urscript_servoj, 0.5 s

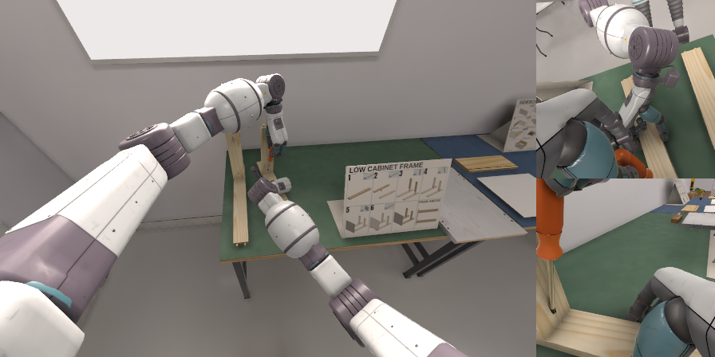R joints 33 5 -39 86 -26 -84 116, 752 -13 820, 50 21 -84, 38 -93 0, 34, tips 22 20 153, 22 94 155, 9 55 79. L joints 84 12 -70 55 -94 97 73, 800 9 1024, 31 13 -94, 79 52 33, 15, tips 21 -40 153, 33 -76 154, 9 -76 155. Torso joints 557. Base. Head 2 46. Camera 124 3 1538, 70 3 -72, 4 -100 0
servoj([0.5840, 0.0832, -0.6854, 1.4930, -0.4551, -1.4651, 2.0330]) # right
rq_move(182) # right
set_thumb([0.022, 0.020, 0.153]) # right
set_index([0.022, 0.094, 0.155]) # right
set_middle([0.009, 0.055, 0.079]) # right
servoj([1.4650, 0.2106, -1.2237, 0.9666, -1.6388, 1.6876, 1.2753]) # left
rq_move(222) # left
set_thumb([0.021, -0.040, 0.153]) # left
set_index([0.033, -0.076, 0.154]) # left
set_middle([0.009, -0.076, 0.155]) # left
set_torso([0.557])
set_base([0.000, 0.000, 0.0000])
set_head([0.0365, 0.8016])

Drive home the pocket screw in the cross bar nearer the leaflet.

servoj([0.5852, 0.0828, -0.6834, 1.4897, -0.4510, -1.4630, 2.0328]) # right
rq_move(214) # right
set_thumb([0.024, 0.049, 0.147]) # right
set_index([0.026, 0.065, 0.147]) # right
set_middle([0.009, 0.055, 0.080]) # right
servoj([1.4938, 0.1527, -1.2801, 0.8741, -1.6536, 1.7620, 1.0797]) # left
rq_move(254) # left
set_thumb([0.024, -0.062, 0.146]) # left
set_index([0.032, -0.066, 0.151]) # left
set_middle([0.008, -0.065, 0.150]) # left
set_base([0.000, 0.000, 0.0003])
